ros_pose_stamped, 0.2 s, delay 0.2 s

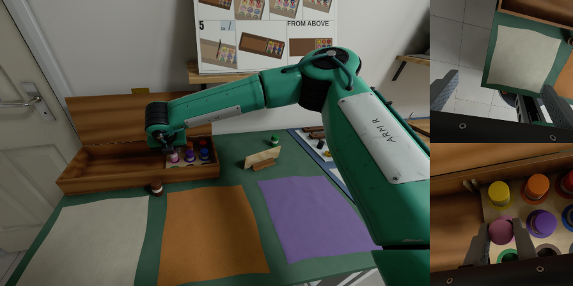R 646 32 75, 50 -3 -86, -5 -100 0, 30. L 481 345 358, 0 0 -100, 0 -100 0, 110. Base. Head -12 36. Camera 140 -16 462, 79 -17 -59, -21 -98 0
right_pose: {position: {x: 0.6459, y: 0.0319, z: 0.0746}, orientation: {x: 0.965, y: -0.023, z: 0.261, w: 0.009}}
right_gripper: {position: 0.0296}
left_pose: {position: {x: 0.4810, y: 0.3454, z: 0.3575}, orientation: {x: 1.000, y: 0.000, z: -0.001, w: 0.001}}
left_gripper: {position: 0.1100}
base: {forward: 0.0000, left: 0.0000, turn_left: 0.000}
head: {pan: -0.208, tilt: 0.627}

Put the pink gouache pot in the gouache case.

right_pose: {position: {x: 0.6452, y: 0.0301, z: 0.0747}, orientation: {x: 0.965, y: -0.023, z: 0.261, w: 0.008}}
right_gripper: {position: 0.0197}
left_pose: {position: {x: 0.4810, y: 0.3451, z: 0.3577}, orientation: {x: 1.000, y: 0.000, z: -0.001, w: 0.000}}
head: {pan: -0.206, tilt: 0.628}
